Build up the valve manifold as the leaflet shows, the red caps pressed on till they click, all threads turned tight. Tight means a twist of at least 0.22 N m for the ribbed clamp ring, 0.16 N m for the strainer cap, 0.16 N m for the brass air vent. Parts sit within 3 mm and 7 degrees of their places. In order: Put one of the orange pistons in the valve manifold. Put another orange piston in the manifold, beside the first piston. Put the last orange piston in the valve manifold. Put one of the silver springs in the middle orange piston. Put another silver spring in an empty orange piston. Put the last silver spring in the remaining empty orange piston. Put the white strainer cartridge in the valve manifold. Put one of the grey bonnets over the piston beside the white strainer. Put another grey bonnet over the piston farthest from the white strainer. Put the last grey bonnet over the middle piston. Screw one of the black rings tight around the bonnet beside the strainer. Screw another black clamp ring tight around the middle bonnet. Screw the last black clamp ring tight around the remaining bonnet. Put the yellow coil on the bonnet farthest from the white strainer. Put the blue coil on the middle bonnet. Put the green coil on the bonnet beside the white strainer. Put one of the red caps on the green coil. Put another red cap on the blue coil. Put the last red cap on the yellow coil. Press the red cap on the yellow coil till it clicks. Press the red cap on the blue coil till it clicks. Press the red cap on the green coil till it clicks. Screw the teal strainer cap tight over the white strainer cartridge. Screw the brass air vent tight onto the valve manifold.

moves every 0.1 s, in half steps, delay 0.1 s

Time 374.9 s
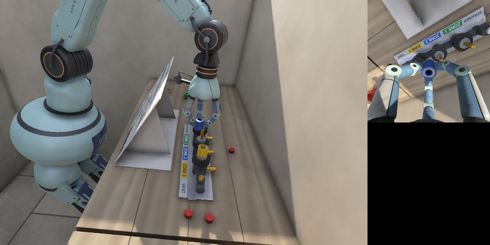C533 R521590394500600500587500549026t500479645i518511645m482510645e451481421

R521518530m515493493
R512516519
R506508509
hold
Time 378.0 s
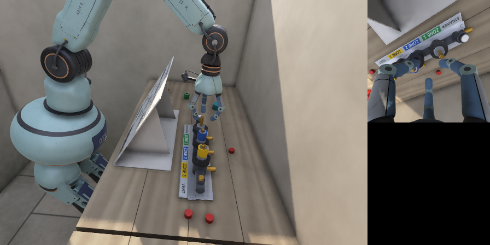C533 R527593416500600500587500549049t500468647i528516646m472516646e455482427

R499508606t500499500
R497514605
R493520606
R491524605
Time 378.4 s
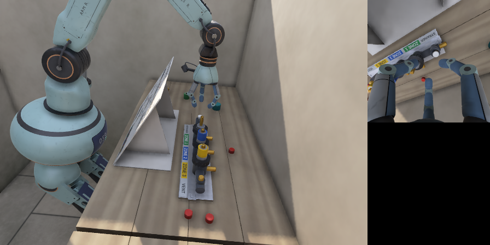C533 R527594439500600499587500549049t500467647i528516646m472516646e455482434

R491528605
R491530605
R491530605
R488530604
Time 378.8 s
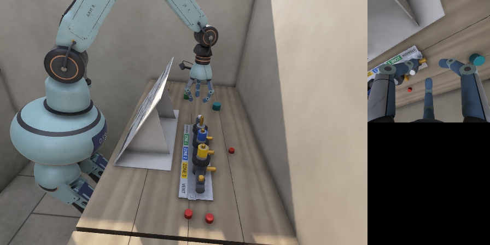C533 R525600462500600499587500549049t500467647i528516646m472516646e458485442

R488530604
R488532604
R486532605
R485532603
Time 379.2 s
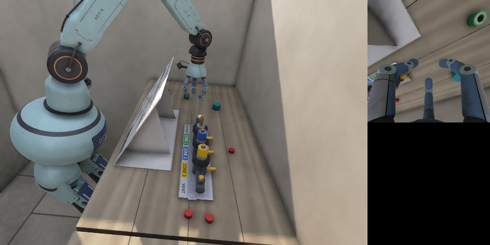C533 R522607485500600500587500549049t500467647i528516646m472516646e462490453

R484530606
R485528603
R486526594
R489526580
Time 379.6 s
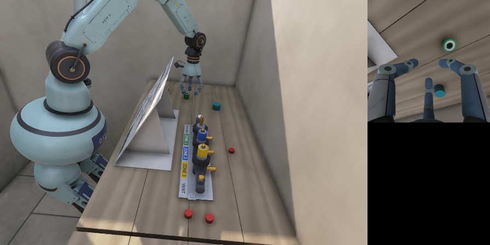C533 R519614508500600500587500549049t500467647i528516646m472516646e465497465

R493520557
R496516534
R498508516
hold
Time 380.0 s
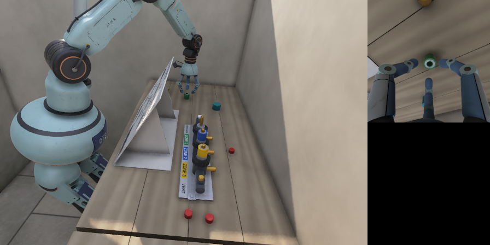C533 R517618521500600500587500549049t500467647i528516646m472516646e467502473

hold
hold
hold
R502508499
R501516497
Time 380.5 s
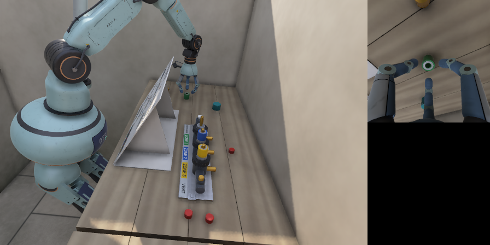C533 R517619521500600500587500549049t500467647i528516646m472516646e467503473

R501524497
R500526500
R500524500
R500516500
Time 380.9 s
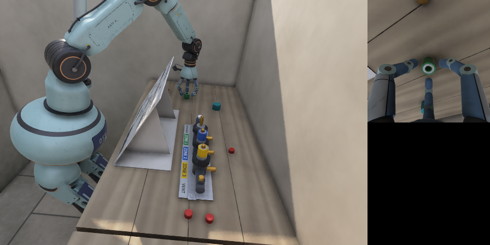C533 R517623521500600500587500549049t500467647i528516646m472516646e468505474

R500508500
hold
hold
hold
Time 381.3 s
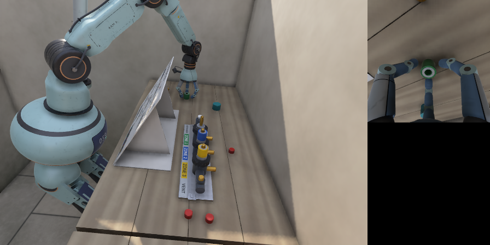C533 R517626521500600500587500549049t500467647i528516646m472516646e469506475

Rt500512500i491494500m509495500
hold
Rt500511500i491495500m510495500
Rt500504499i495497499m505497499
Rt500508497i490494496m510494496
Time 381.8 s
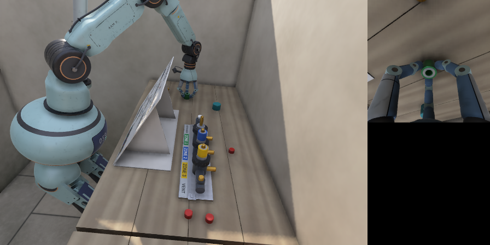C533 R517626521500600500587500549029t500478647i520511646m480512646e469506475

Rt500509495i488493494m512493494
R500490496t500509496i488493494
R501474487t500510496i488493494m512493495
R503458471
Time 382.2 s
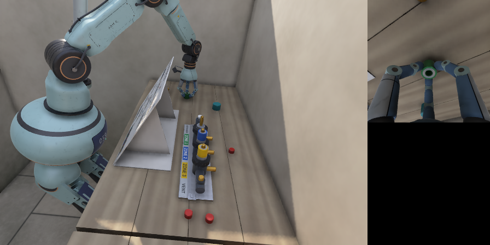C533 R517624520500600500587500549026t500479646i518510646m482511646e469506475

R505448453
R505440438t500511496i486492494m513492494
R507434426t500512495i484491492m515491492
R508430419t500513494i483490491m516491491
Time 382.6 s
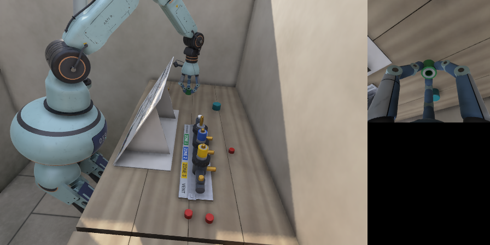C533 R518612509501600501587499549026t500479646i518510646m482510646e465497467

R508430417
R508430417
R508434417
R509440416
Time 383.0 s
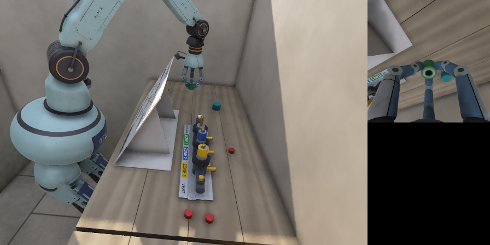C533 R520597491501600501587499549025t500480646i518510646m482510646e458487454

R508448419
R508460419
R508474419
R509486416
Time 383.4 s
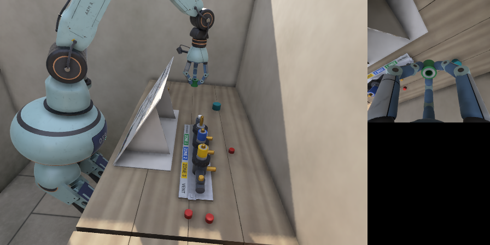C533 R521587473500600501587499549025t500480646i518510646m482510646e452481445

R508494419
R508502419
R508508417
R508512417
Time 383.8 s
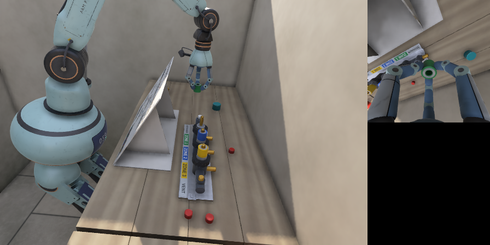C533 R523586455500600501587499549025t500480646i518510646m482510646e450479439

R508514419
R508516419
R508516419
R508516423
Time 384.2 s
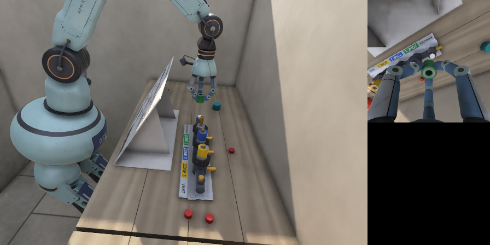C533 R525589437500600501587499549025t500480646i518510646m482510646e451480434

R507516431
R506516446
R505512464
R501508480
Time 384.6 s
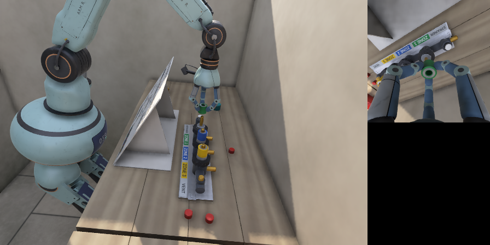C533 R526593424500600501587500549025t500480646i518510646m482510646e454482430

hold
R500500500
hold
hold
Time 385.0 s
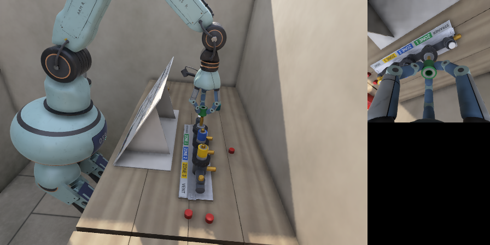C533 R526594422500600500587500549025t500480646i518510646m482510646e454482429

hold
R500504500
R502512499
R502526499i484489491
R500538500
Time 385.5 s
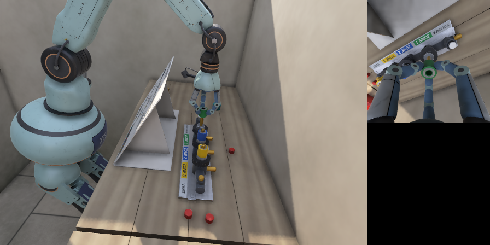C533 R527595422500600500587500549025t500480646i518510646m482510646e455482429

R498542501
R498540501
R500528500
R500516500
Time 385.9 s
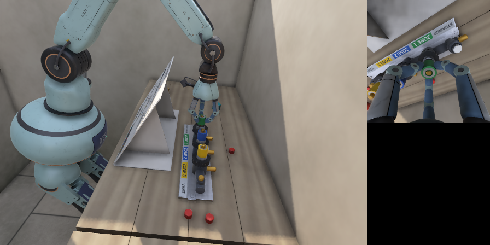C533 R526604422500600500587500549025t500480646i519510646m483511646e459485429

R500506500
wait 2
Rt500506497i491495496m508495496
R500500500500498500500t500501500i499500500m501500500
R500498500t500498500i502501500m498501500
